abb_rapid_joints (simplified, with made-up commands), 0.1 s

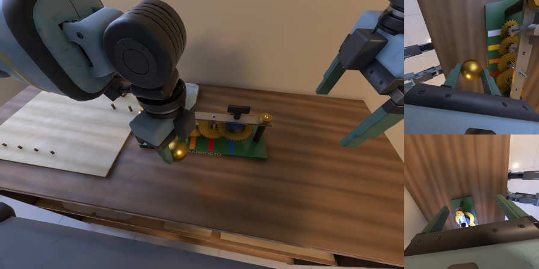R joints 143 41 -81 110 112 -104 -20, 448 -174 1007, 0 1 -100, -100 -5 0, 110. L joints 133 33 -86 123 102 -93 -19, 397 98 904, 0 -1 -100, 94 -34 0, 46. Torso joints 303. Base. Head 9 52. Camera 219 12 1196, 60 10 -79, 16 -99 0
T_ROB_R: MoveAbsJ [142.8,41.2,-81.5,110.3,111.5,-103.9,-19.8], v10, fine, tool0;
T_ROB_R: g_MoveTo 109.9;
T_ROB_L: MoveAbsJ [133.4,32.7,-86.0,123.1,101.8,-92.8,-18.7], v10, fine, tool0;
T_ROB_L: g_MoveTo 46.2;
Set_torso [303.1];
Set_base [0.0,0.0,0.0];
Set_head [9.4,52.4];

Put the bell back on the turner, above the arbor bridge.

T_ROB_R: MoveAbsJ [142.9,41.2,-81.6,110.2,111.6,-103.9,-19.8], v20, fine, tool0;
T_ROB_L: MoveAbsJ [135.9,30.5,-84.9,114.2,104.3,-95.5,-24.9], v400, fine, tool0;
T_ROB_L: g_MoveTo 32.5;
Set_base [0.0,0.2,0.0];
Set_head [9.2,52.4];
